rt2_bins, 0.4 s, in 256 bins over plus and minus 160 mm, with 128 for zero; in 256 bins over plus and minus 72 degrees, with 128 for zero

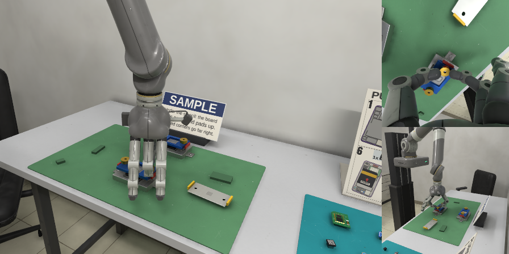R 494 -176 874, 0 0 -100, -78 -62 0, 17, tips 0 -22 158, 30 109 168, 0 18 160, -30 108 169. Camera 59 -571 1254, 77 49 -41, 56 -83 6

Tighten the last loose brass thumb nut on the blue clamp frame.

0 128 129 128 128 128 105 252 128 130 127 128 126 129 128 125 126 128 126 130
